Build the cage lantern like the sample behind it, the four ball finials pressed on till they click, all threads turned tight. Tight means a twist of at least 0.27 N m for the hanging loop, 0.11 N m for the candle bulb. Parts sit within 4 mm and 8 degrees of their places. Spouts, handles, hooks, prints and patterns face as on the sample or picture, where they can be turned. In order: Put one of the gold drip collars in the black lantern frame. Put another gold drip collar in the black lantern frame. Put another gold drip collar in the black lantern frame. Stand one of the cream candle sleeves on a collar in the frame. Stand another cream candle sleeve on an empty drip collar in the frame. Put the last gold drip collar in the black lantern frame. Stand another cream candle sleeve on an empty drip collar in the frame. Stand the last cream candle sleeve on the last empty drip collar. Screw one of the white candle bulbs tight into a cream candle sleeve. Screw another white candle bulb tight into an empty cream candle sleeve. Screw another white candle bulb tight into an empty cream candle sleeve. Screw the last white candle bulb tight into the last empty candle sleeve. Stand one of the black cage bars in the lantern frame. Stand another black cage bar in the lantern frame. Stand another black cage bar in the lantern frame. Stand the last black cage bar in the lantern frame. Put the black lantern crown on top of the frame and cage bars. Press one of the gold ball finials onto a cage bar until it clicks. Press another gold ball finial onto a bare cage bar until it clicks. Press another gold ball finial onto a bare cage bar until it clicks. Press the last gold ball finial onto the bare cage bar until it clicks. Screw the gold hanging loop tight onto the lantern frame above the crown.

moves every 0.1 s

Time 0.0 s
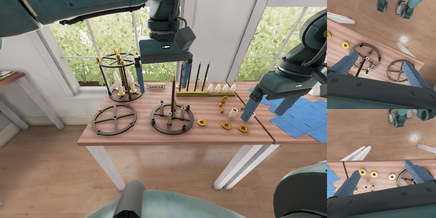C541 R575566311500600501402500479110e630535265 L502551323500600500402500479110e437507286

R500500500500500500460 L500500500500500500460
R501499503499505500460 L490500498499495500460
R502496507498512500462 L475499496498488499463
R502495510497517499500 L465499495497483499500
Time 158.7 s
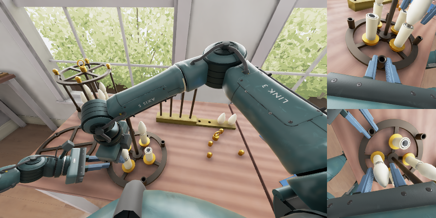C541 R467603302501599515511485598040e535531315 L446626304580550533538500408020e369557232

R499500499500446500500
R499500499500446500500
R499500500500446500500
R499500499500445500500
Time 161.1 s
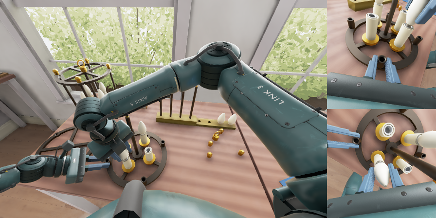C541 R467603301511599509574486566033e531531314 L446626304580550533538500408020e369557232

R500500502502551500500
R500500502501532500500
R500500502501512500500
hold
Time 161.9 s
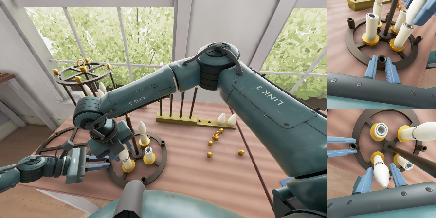C541 R467603302510599510572486568040e531531314 L446626304580550533538500408020e369557232

R500500500500446500500
R499500499500445500500
R499500500500445500500e511497503
R499500500500446500500
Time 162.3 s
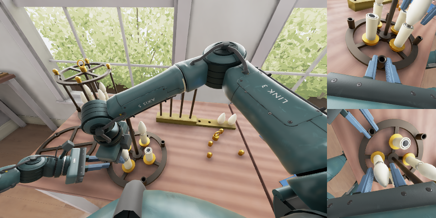C541 R467603302501599515511485598040e535531315 L446626304580550533538500408020e369557232

R500500500500446500500
R500500499500446500500
R499500499500446500500
R499500499500445499500
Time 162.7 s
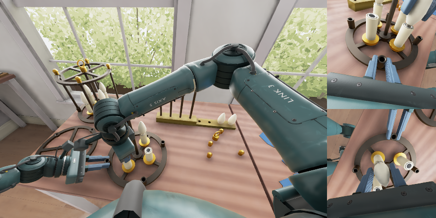C541 R466603302489599511430485570040e541532317 L446626304580550533538500408020e369557232

R499500499500445499500
R499500499499445500500
R500500499499449500500
R500500500500468500500
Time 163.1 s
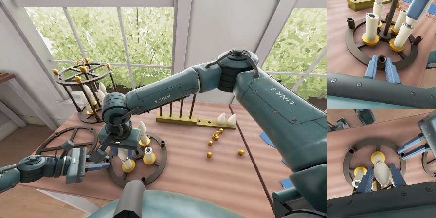C541 R466603302486599501401486509040e545535318 L446626304580550533538500408020e369557232

hold
R500500500500498500500
hold
hold
R500500500500523500486
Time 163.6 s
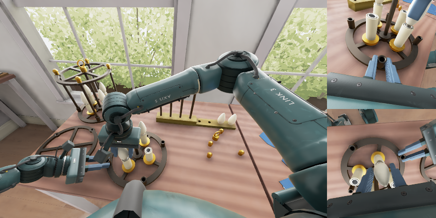C541 R466603302486599500401486499040e545536318 L446626304580550533538500408020e369557232

R500500500500545500500e494491498
R500500500501553500500
R500500501500554500500
R500500501500555500500
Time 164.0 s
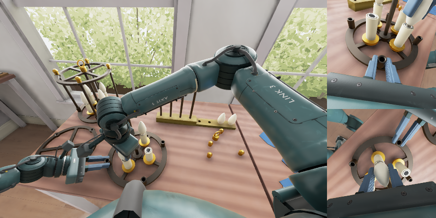C541 R466603302489599509424486564033e542532317 L446626304580550533538500408020e369557232

R500500501501555500500
R501500501501554500500e487494496
R501500501501555501500
R501500501501554500500
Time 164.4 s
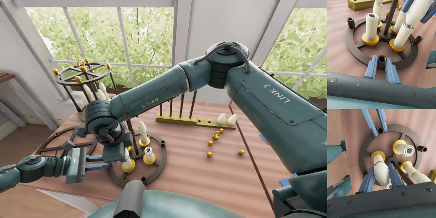C541 R467603302499599514494486599033e536531316 L446626304580550533538499408020e369557232

R501500501501554500500
R501500501501555500500
R500500501501555500500
R501500501501554500500e493497497
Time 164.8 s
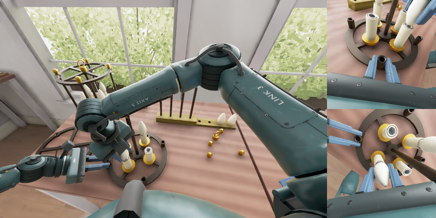C541 R467604302509599510567486573033e532531315 L446626304580550533538500408020e369557232

R500500501502550500500
R500500502502532499500
R500500502501512500500
hold
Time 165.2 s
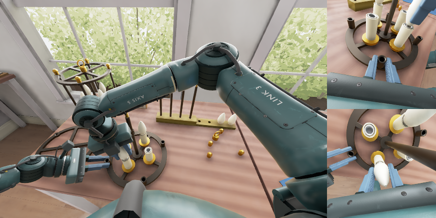C541 R467604301513599505593486533033e530531314 L446626304580550533538500408020e369557232

hold
R500500502501478499510
R500500502501455499508
R500500501500445499500
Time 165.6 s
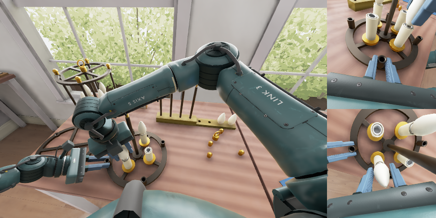C541 R467604302511599510579485560041e531531314 L446626304580550533538500408020e369557232

R500500500499445500500
R499500500499445500500
R499500500500445500500
R499500499500446500500
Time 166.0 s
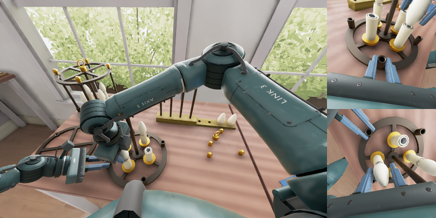C541 R467603302503599514520485597041e535531315 L446626304580550533538500408020e369557232

R500500499500446500500
R499500500500446500500
R499500500500446500500e513501503
R499500499500446500500
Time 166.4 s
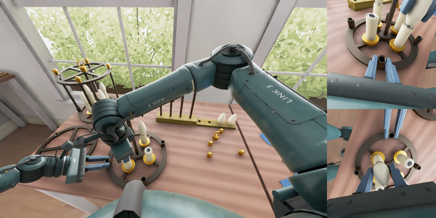C541 R466603302490599512437485576041e541532317 L446626304580550533538500408020e369557232

R500500499500446500500
R500500499500446500500
R499500499500449500500
R499500500500467500500
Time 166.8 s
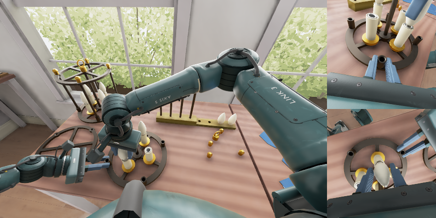C541 R466603302485599502402485509041e545535318 L446626304580550533538500408020e369557232

R500500500
hold
hold
R500500500500522499486
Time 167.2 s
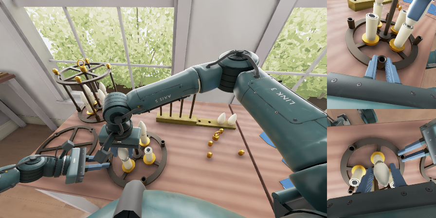C541 R466603302485599500401485499041e546535318 L446626304580550533538500408020e369557232

R500500500500544499500
R500500500500553500500
R500500501500555501500e490491497
R500500501500555500500
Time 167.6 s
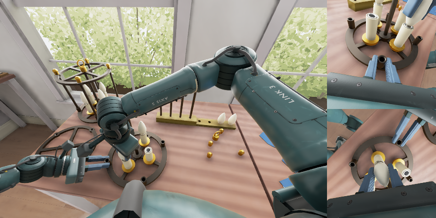C541 R466604302489599510425485564032e542532317 L446626304580550533538500408020e369557232

R500500501501554500500
R500500501501554500500
R500500501501555501500
R501500501501555501500
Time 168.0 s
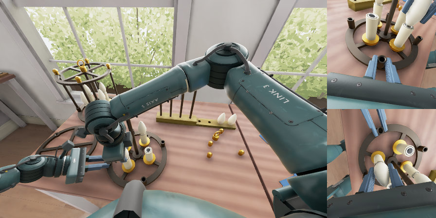C541 R467604302499599514494486599032e536531316 L446626304580550533538499408020e369557232

R500500501501554500500
R500500501501554500500e489497496
R500500501502554500500
R500500502502554500500
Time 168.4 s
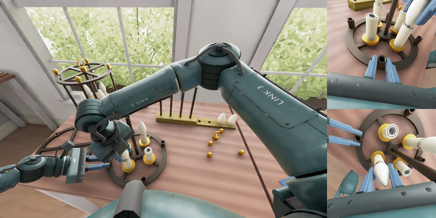C541 R467604302509599510567486573032e531531314 L446626304580550533538499408020e369557232

R500500502502551500500
R500500502502533500500
hold
hold
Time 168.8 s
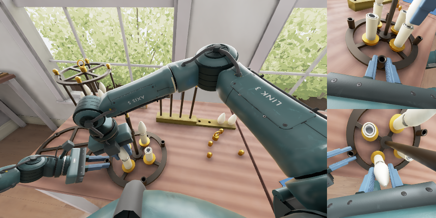C541 R467604301513599504593487533032e530531314 L446626304580550533538500408020e369557232

hold
R500500503501478499510
R500500503501455499508
R500500502501445500500
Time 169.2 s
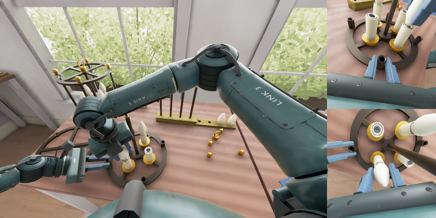C541 R467604302511599509579486560040e531531314 L446626304580550533538500408020e369557232

R500500500501445500500
R500500500500446500500
R499500500500446499500
R499500499500446500500
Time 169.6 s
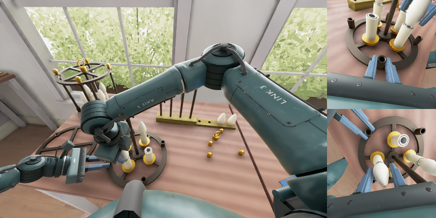C541 R467604302501599515511485598040e535531315 L446626304580550533538500408020e369557232

R499500499500445500500e512499503
R499500500500446500500
R499500500499446500500
R500500499499446500500
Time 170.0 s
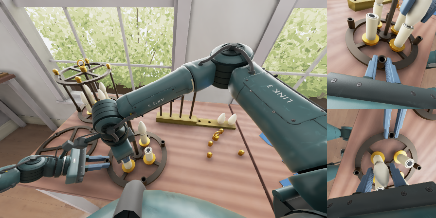C541 R466604302492599513445485582040e541532317 L446626304580550533538500408020e369557232

R500500499500445500500
R499500499500446500500
R499500499500450500500
R500500499500468500500
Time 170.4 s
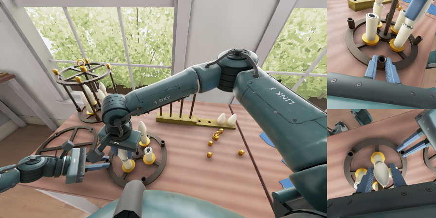C541 R466604302485599502402485510040e545535318 L446626304580550533538500408020e369557232

R500500499500487500500
hold
hold
R500500500500523500486
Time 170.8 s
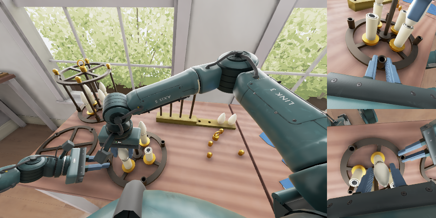C541 R466604302485599500401485499040e545536318 L446626304580550533538500408020e369557232

R501500501500545500500e494491498
R501500501500553500500
R500500501500554500500
R500500501500554500500
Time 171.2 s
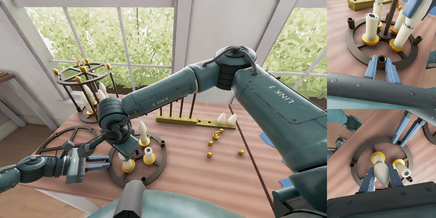C541 R466604302489599510425485564032e542533318 L446626304580550533538500408020e369557232

R501500501500554500500
R501500501500555500500e484494495
R501500501501555500500
R501500501501555500500
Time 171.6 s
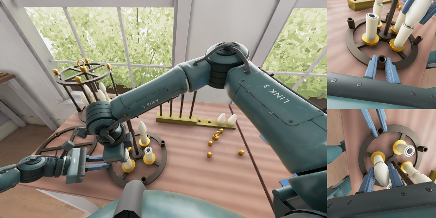C541 R467604302499599515494485599032e536531316 L446626304580550533538499408020e369557232

R501500501501554500500
R501500501501554500500
R501500501501555500500
R501500501501555500500
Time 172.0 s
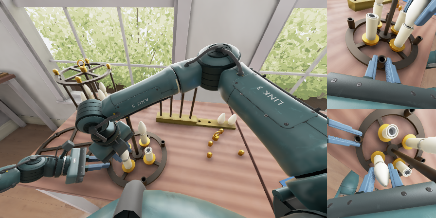C541 R467604302508599511559486579032e531532315 L446626304580550533538499408020e369557232

R501500501501551500500
R500500501501532500500
hold
R500500502501502500500
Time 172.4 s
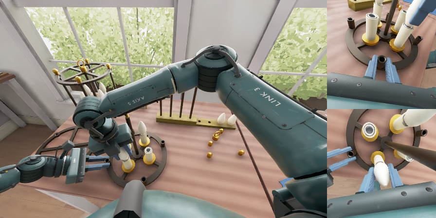C541 R467604301513599505593486533032e530532314 L446626304580550533538500408020e369557232

hold
hold
R500500502501477500510
R500500502501455500508
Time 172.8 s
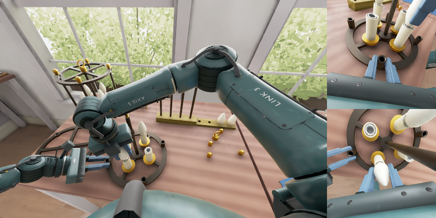C541 R467604302512599506589486543034e531532314 L446626304580550533538500408020e369557232

R500500502500445499500
R500500500500445499500e505496501
R499500500500445500500
R499500500500445500500
